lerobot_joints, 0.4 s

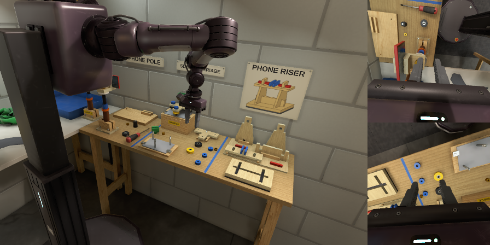R joints 104 65 -124 115 -68 -4 -41, 401 -301 212, 0 0 -100, 3 100 0, 43. L joints 136 63 -115 144 -80 24 91, 309 204 384, 1 -5 -100, -98 -20 0, 23. Torso joints 875. Base. Camera -354 -782 649, 74 51 -44, 59 -80 5
{"right_j1.pos": 103.9, "right_j2.pos": 64.8, "right_j3.pos": -123.7, "right_j4.pos": 114.8, "right_j5.pos": -68.4, "right_j6.pos": -3.7, "right_j7.pos": -40.6, "right_grip.pos": 39, "left_j1.pos": 135.6, "left_j2.pos": 63.0, "left_j3.pos": -115.4, "left_j4.pos": 144.3, "left_j5.pos": -80.1, "left_j6.pos": 24.3, "left_j7.pos": 91.0, "left_grip.pos": 20, "t1.pos": 875.0, "forward.pos": 0.0, "left.pos": 0.0, "turn_left.pos": 0.0}

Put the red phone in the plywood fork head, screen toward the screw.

{"done": true}
